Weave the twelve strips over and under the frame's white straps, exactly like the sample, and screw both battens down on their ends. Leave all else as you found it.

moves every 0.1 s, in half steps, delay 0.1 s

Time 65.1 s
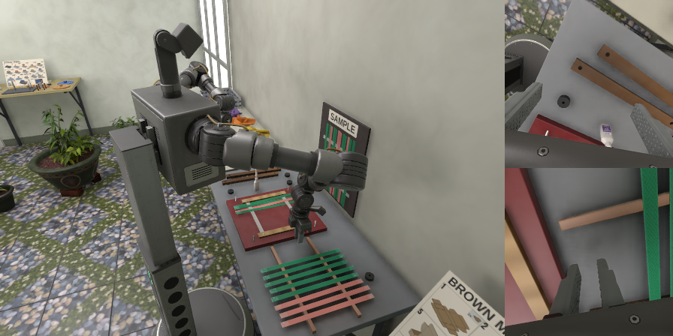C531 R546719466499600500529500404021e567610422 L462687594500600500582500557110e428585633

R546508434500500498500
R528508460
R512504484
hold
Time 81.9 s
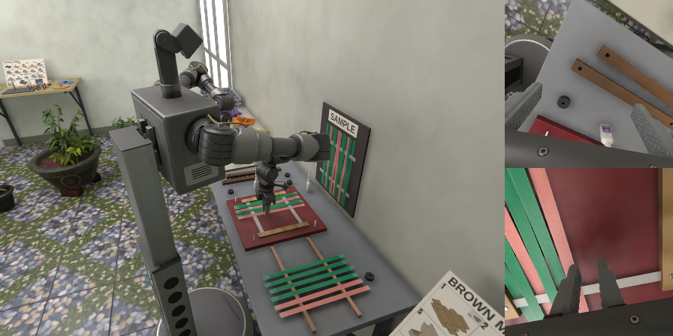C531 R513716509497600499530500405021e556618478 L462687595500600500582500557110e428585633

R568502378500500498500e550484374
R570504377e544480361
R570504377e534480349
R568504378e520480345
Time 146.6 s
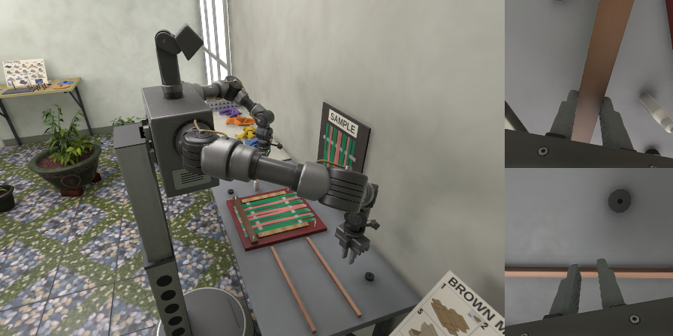C531 R584708432500600500550500413021e553602393 L516709595500600500460500409027e475601619

L557484423500558500500
L557490413498548500500
L558498403498538500500
L559502397500534500500
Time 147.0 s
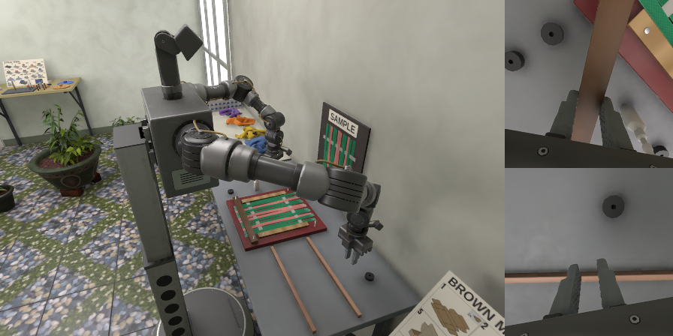C531 R585708431500600500549500413021e554602393 L527707580500600500432500426027e486599609

L559500395500534498500
L558500393500532498500
L558500393500532500500
L560500393500534500500
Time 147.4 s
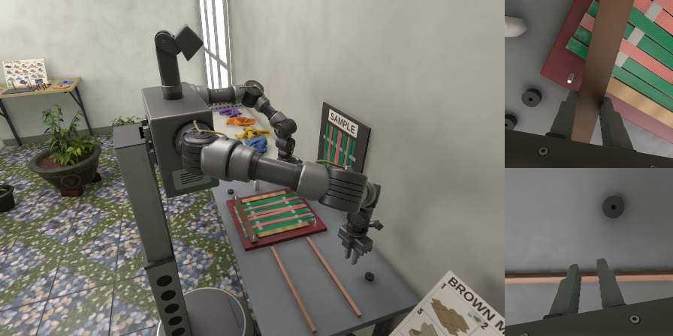C531 R585708431500600500549500413021e554602393 L539707558500600500417500444027e498601591

L557502397500534498500
L554510403500528498500
L551516410500524500500
L540520431500516500500e509542408
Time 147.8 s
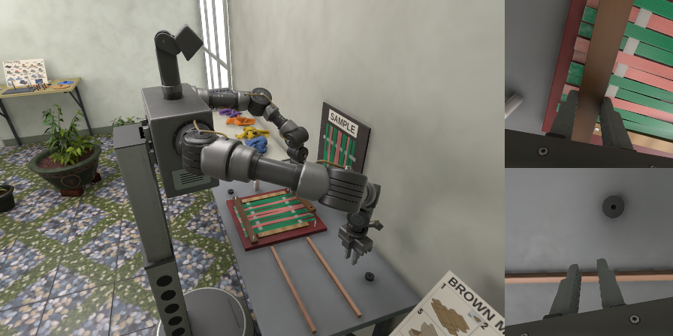C531 R585708431500600500549500413021e554602393 L550709538500600500407500464027e507604568

L525518455500510498500e500544441
L511512481
hold
hold
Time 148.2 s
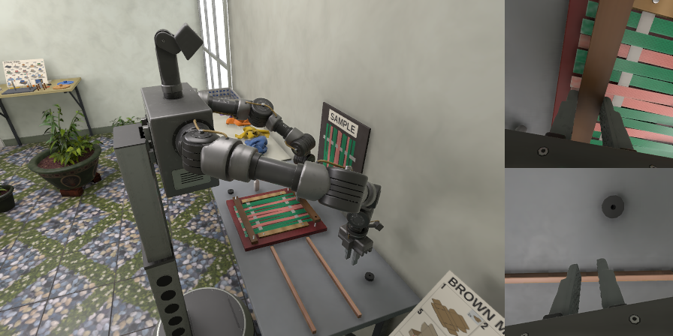C531 R585708431500600500549500413021e554602393 L555712529500600500405500470027e508611554

hold
hold
hold
L502506500
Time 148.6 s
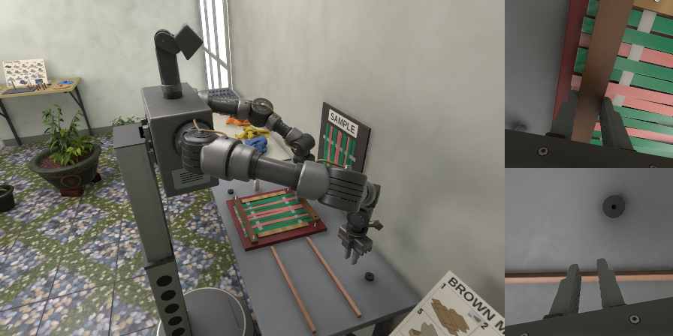C531 R585708431500600500549500413021e554602393 L555712529500600500405500470027e508611554

L502514502
L500518500
L500518500
L500524498
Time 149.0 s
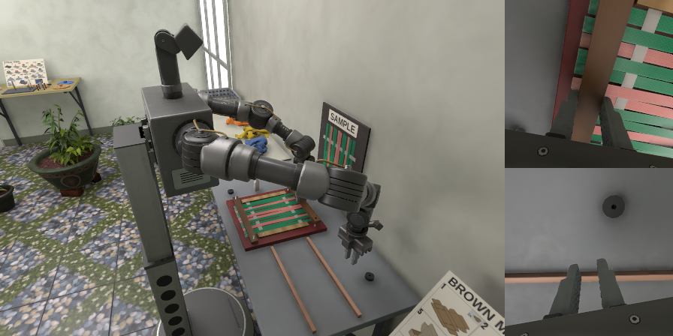C531 R585708431500600500549500413021e554602393 L555715529500600500405500470027e508613552

L500528500
L498528500
L500522502e494528487
L500514500
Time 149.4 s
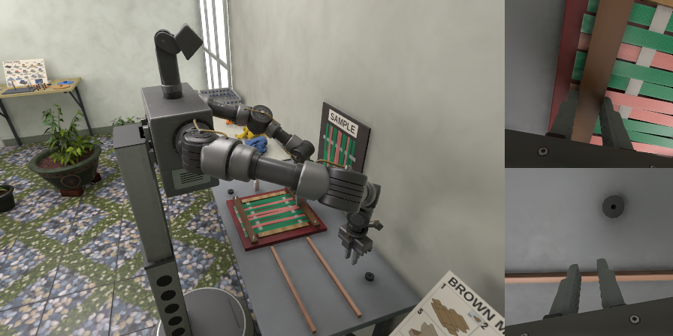C531 R585708431500600500549500413021e554602393 L555720529500600500405500470027e507617549

hold
hold
hold
L498500500500500500510
L498500500500500500509
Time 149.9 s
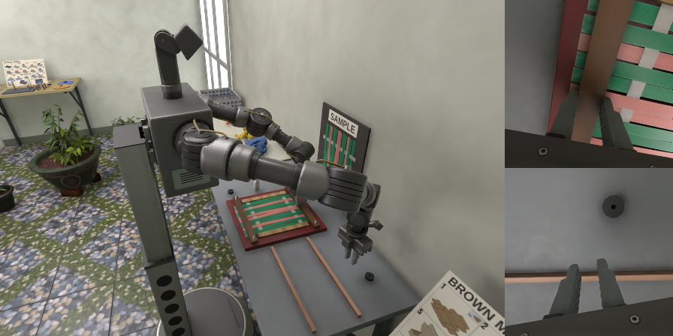C531 R585708431500600500549500413021e554602393 L555721529500600500405500470027e506620548

hold
L500500500
hold
hold
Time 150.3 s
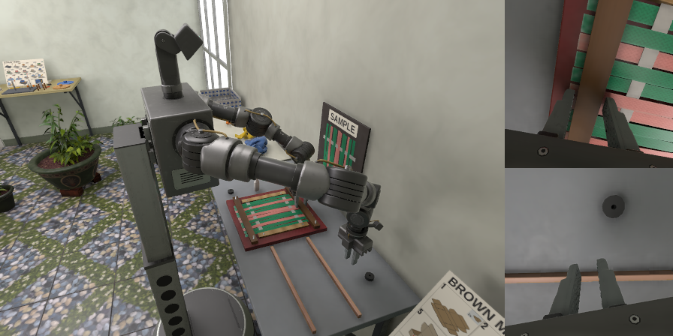C531 R585708431500600500549500413021e554602393 L555721529500600500405500470036e506620548

R510500497500488500528 L500484502
R523500495500470500500 L499466504500496500500
R544502492500446500500 L500448516500482500500
R558504490500428500500 L495446534500464502514
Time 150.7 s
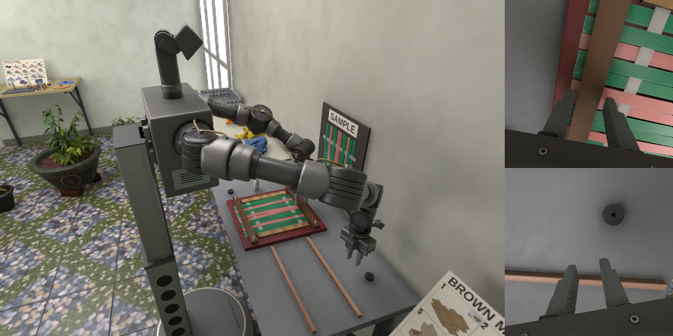C531 R588708430500600500561500421034e554602394 L555717530500600500405500468036e507617551

R564508489500422500500 L494456558498438502500
R562516491498424500500 L491472579498416500500
R548532493498440498500e506536545 L489486593500402500500
R531542496500460498500e501552535 L488496595500398500500
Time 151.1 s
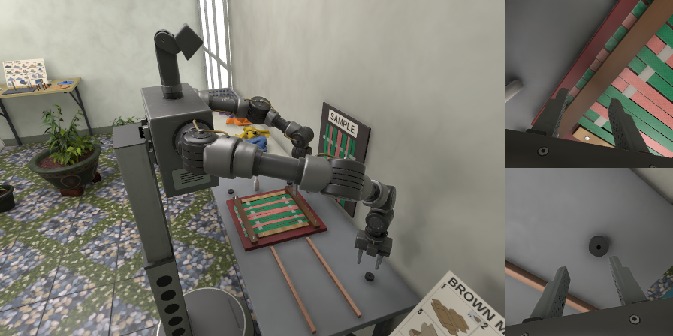C531 R601711428500600500593500463049e557603404 L554709543500600500431500427050e506612565

R511542495500482500500 L489500593500396502500
R503532496 L489500593500394502500
R498518498 L489500593502396500500
L486500597502396500500
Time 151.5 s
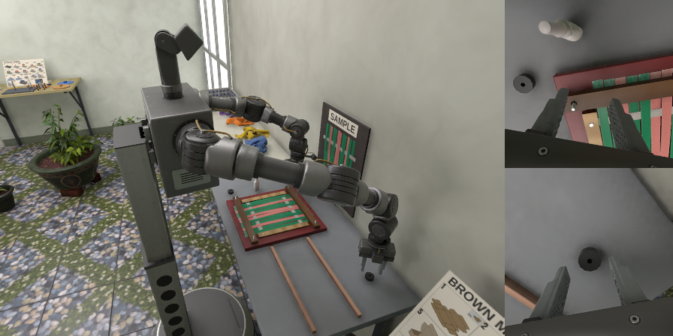C531 R603719427500600500597500475049e557611410 L552709562500600499499499400050e501615580

L488500597500396500500
L488500597500396500500
L490500596500396500500
L489502593502396500500
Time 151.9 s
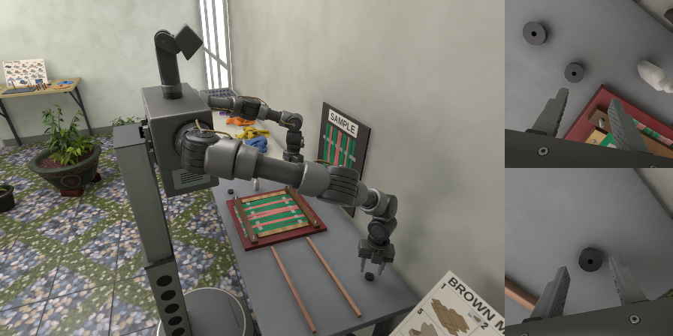C531 R603719428500600500597500474049e556612410 L550709582500600500567500426050e495618590

L489504591502398500500
R500500500 L489510587500402500500
L492522572500422500500
L493534549500446500500
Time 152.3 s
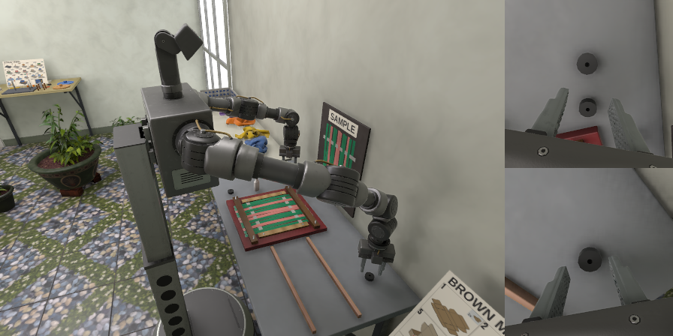C531 R603719427500600500597500474049e556612410 L548710601500600499599500489050e492620594

L497536532502464500500
L501534518502480498500
L503528505
Re500500500 L500520502500500502500e502514484
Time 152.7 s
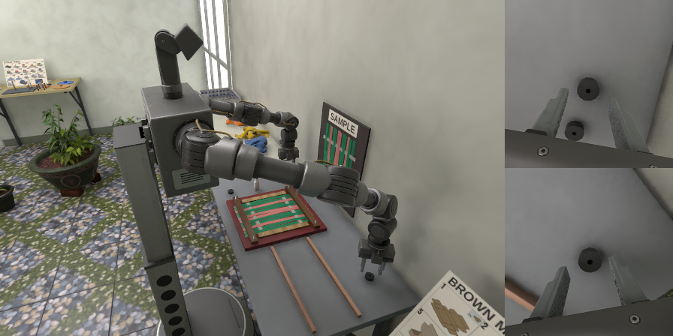C531 R603719427500600500597500474049e556612410 L547717607501600500599499511050e497623583

L500508502500500502500
hold
hold
hold
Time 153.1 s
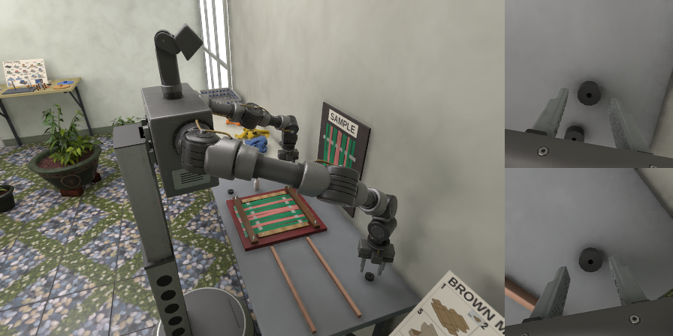C531 R603719428500600500597500474049e556612410 L547719607500600500599500512050e497625581

hold
R500500500
R502508500 L500508500
R502516500500498500500 L500518500
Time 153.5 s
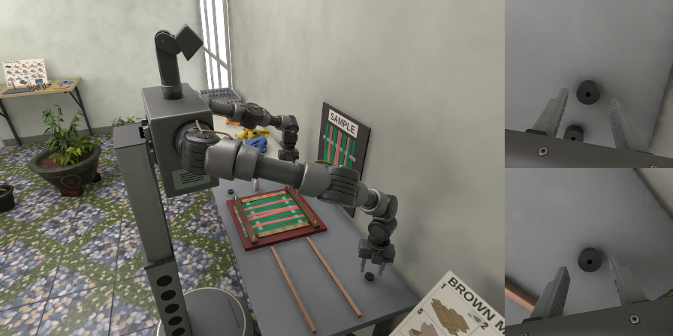C531 R603719427500600500597500474049e556612410 L547719607500600500599500511050e497625581

R502526500 L500526498
R502530500 L502530498
R500528500 L500528500
R500520500 L500522500
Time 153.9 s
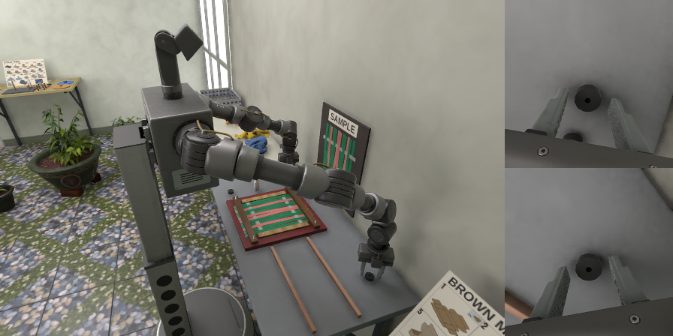C531 R604725428500600500597500475049e556616413 L547725607499600500599501511050e496628579

R498512500 L500512500
hold
hold
R500500500500500500472 L500500500500500498472
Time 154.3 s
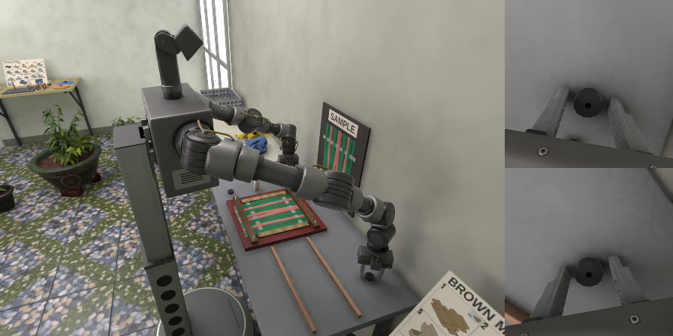C531 R604727428500600500597500475049e555619415 L547727606500600500599500511050e496630578

hold
hold
hold
hold
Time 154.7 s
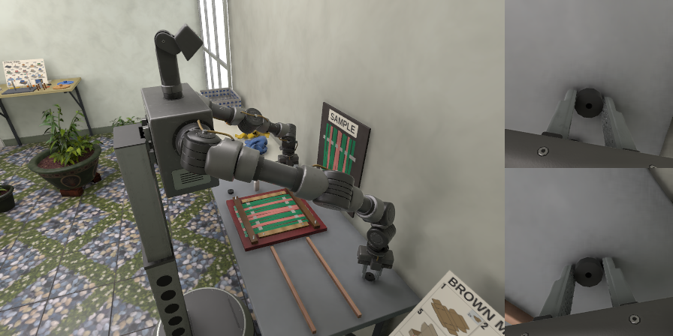C531 R604727428500600500597500475031e555619415 L547727607500600500599500511031e496630579

hold
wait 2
R500482500 L498484502e501480518
R500462500 L498466500500498502500e500456540
R497436504500498498500 L498438498500494502500e490432569
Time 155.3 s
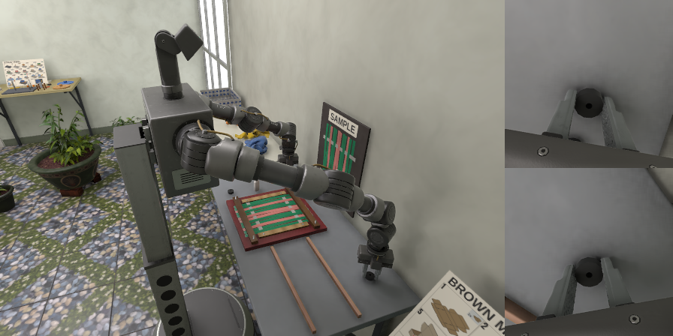C531 R604725427500600500597500475031e556618414 L547725607501600500599499512031e496629580

R490422511500494500500 L496424487500486500500
R482424528500482500500 L498420471500460500500
R471444550500468500500 L495440451500434500500
R457470577500454500500 L496468433498414500500
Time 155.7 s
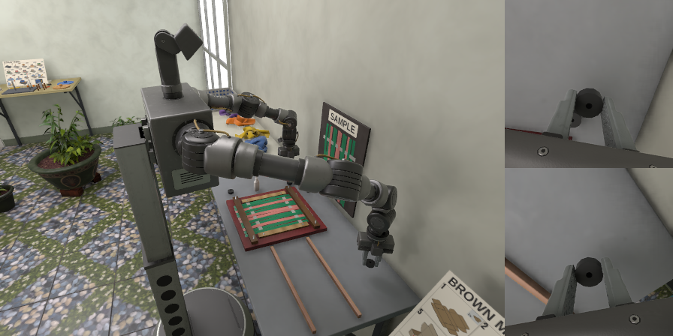C531 R601711432501600500599499484031e557606407 L547711602500600500595500531031e493616595

R446492595500442502500 L496490427498406500500e495508507
R440504609500434502500 L497506425498402502500
R437506614500432502500 L495510422500398502500
R435506612500432500500 L493510422500398500500
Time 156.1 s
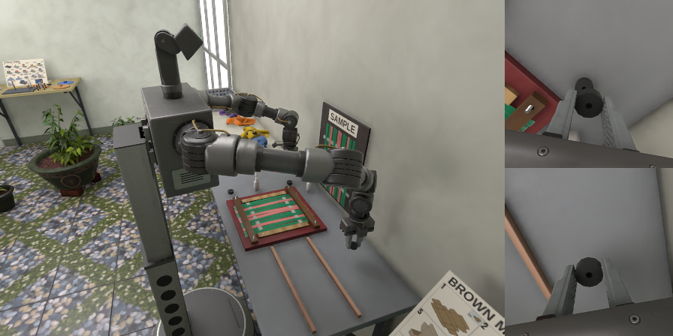C531 R589709454500600500595500531031e559600417 L546709586500600500547500588031e491618596

R433504614500430500500 L493508422500398500500e505520480
R433504614500430500500 L495510424500400500500e512508475
R435506614500432500500 L494512428500404500500e516500474
R438510606500434500500 L496512443498422500500e511506479
